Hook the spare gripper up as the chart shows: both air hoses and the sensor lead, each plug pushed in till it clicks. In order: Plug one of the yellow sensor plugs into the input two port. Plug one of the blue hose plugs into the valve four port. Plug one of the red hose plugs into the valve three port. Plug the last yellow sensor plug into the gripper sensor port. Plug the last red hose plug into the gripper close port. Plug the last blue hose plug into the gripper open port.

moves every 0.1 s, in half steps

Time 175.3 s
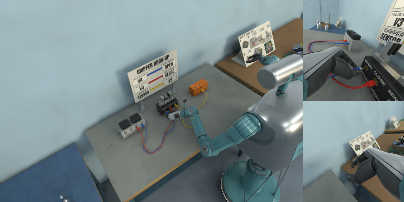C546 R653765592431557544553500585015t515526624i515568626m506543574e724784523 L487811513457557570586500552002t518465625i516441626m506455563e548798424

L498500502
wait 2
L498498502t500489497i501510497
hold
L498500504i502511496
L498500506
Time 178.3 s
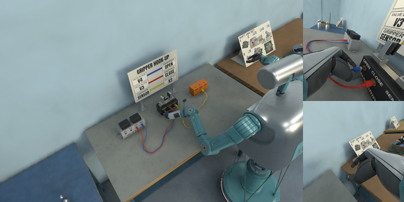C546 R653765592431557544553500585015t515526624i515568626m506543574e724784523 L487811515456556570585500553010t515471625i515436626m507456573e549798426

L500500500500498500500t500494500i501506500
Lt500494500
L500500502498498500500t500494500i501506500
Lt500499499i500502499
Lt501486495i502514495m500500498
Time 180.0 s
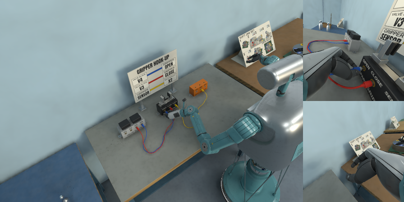C546 R653765592431557544553500585015t515526624i515568626m506543574e723784523 L486811516454556569584501555000t515464624i516442625m507456565e549798428

L497500512
hold
L499500510t506467483m500499499
hold
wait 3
L497500514
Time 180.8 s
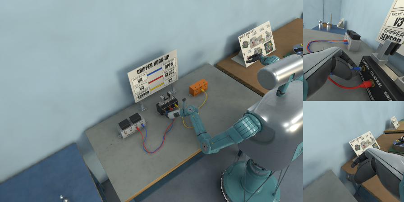C546 R653765592431557544553500585015t515526624i515568626m506543574e723784523 L486811516454557569584501555000t514463624i516442625m507455563e549798429

L497500516
L495500516
L493500519
L493498521
L492500523
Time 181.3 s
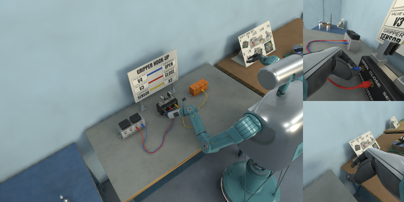C546 R653765592431557544553500585015t515526624i515568626m506543574e723784523 L485811517454557569584501555000t514463623i516441625m507455563e549797430

L491502521
L493500519
hold
hold
L497500508e492496499
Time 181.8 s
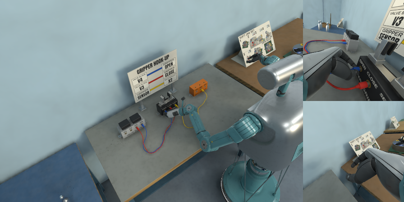C546 R653765592431557544553500585015t515526624i515568626m506543574e723784523 L484811518454557569583501555000t514463623i516441625m507455563e549797432

L498500504
L500500500
L500500498
L500500498
hold
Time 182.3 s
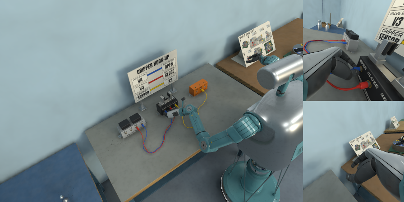C546 R653765592431557544553500585015t515526624i515568626m506543574e723784523 L485811518455556569584501554000t515464624i516442625m507455563e548797430

hold
hold
Lt504467484
L500500498
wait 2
Lt502482493i503518493
Lt500499500i500500501
Lt500501500i500499500
L500502498t500501500i500499500
Lt500501499i500498499
Lt500502499i500498499
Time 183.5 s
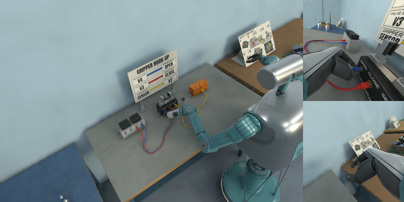C546 R653765592431557544553500585015t515526624i515568626m506543574e723784523 L484811518455556569584501554005t515467624i516440626m507455563e548797430

Lt500508500i499492500m500501504
Lt500509500i499493500
Lt501506500m499501508
hold
hold
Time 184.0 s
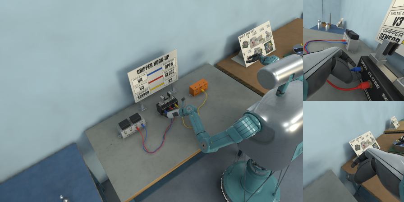C546 R653765592431557544553500585015t515526624i515568626m506543574e723784523 L484811518455556569584501554016t515475624i515432625m506457570e548797430

Lt500499501m500499503
Lm500500502
Lm500500502
Lm500500502
hold
L504494496
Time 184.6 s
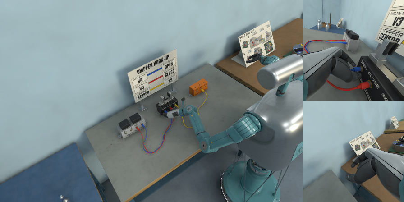C546 R653765592431557544553500585015t515526624i515568626m506543574e723784523 L485811518455556569584501554015t515474625i515431625m506457573e548797430

L507482489m500500501
L513468479
L520456467
L527450454
L534448445e495504454
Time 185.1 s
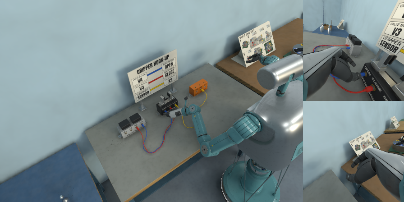C546 R653765592431557544553500585015t515526624i515568626m506543574e723784523 L490801509455556569584501554015t515474625i515431625m506457574e548798424

L538448437e494502450
L541450431500500498500e498502448
L545454431e500502450
L543458433498502498500
L536466441
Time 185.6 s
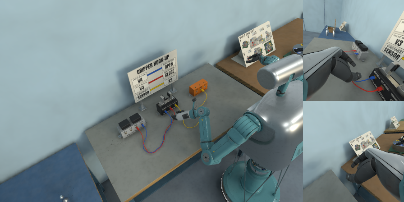C546 R653765592431557544553500585015t515526624i515568626m506543574e724784523 L502788491456557570585500553015t515474625i515431625m506457574e548798410

L527474456
L516484473
hold
hold
hold
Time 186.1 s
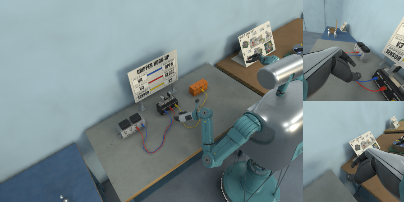C546 R653765592431557544553500585015t515526624i515568626m506543574e723784523 L504785486456557569585500553015t515474625i515431625m506457574e549799406

hold
hold
L500500502
hold
hold
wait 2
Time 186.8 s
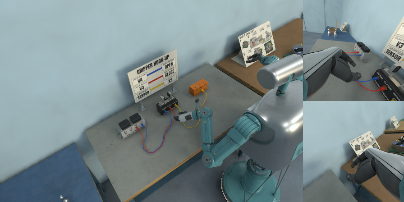C546 R653765592431557544553500585015t515526624i515568626m506543574e723784523 L504785487456557569585500553015t515474625i515431625m506457574e549799406

hold
hold
hold
hold
hold
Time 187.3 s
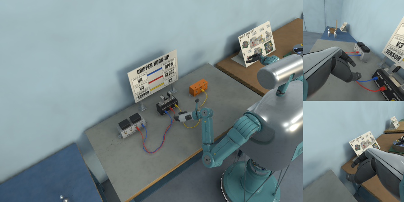C546 R653765592431557544553500585015t515526624i515568626m506543574e724784523 L504785487456557569585500553015t515474625i515431625m506457574e549799406

done
